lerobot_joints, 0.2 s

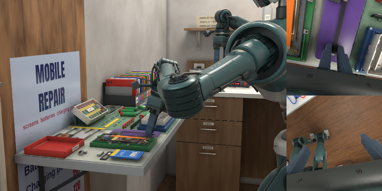R joints 101 78 -76 119 -75 110 -136, 346 -348 1101, 1 0 -100, 0 -100 0, 110. L joints 41 68 -49 135 60 -94 73, 367 279 924, 26 7 -96, 26 -97 0, 13. Torso joints 401. Base. Camera -188 1239 1230, 51 -84 -17, -86 -52 -1
{"right_j1.pos": 101.4, "right_j2.pos": 78.1, "right_j3.pos": -75.7, "right_j4.pos": 119.1, "right_j5.pos": -75.2, "right_j6.pos": 110.2, "right_j7.pos": -136.0, "right_grip.pos": 100, "left_j1.pos": 41.4, "left_j2.pos": 68.2, "left_j3.pos": -48.5, "left_j4.pos": 135.1, "left_j5.pos": 60.0, "left_j6.pos": -93.6, "left_j7.pos": 73.0, "left_grip.pos": 12, "t1.pos": 401.3, "forward.pos": 0.0, "left.pos": 0.0, "turn_left.pos": 0.0}

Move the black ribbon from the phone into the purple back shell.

{"right_j1.pos": 101.4, "right_j2.pos": 78.1, "right_j3.pos": -75.7, "right_j4.pos": 119.1, "right_j5.pos": -75.2, "right_j6.pos": 110.2, "right_j7.pos": -136.0, "right_grip.pos": 100, "left_j1.pos": 41.6, "left_j2.pos": 68.2, "left_j3.pos": -48.4, "left_j4.pos": 135.1, "left_j5.pos": 60.3, "left_j6.pos": -93.8, "left_j7.pos": 73.0, "left_grip.pos": 20, "t1.pos": 401.4, "forward.pos": 0.0, "left.pos": 0.0, "turn_left.pos": 0.0}
